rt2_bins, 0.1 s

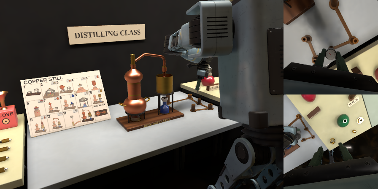R 483 -204 1127, 0 0 -100, 0 -100 0, 50. L 539 53 859, 8 15 -99, 90 -43 0, 32. Base. Camera -722 577 1257, 94 -12 -31, -14 -99 -4

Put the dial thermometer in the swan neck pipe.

0 128 128 128 128 128 128 139 125 139 142 128 128 128 255 128 128 128
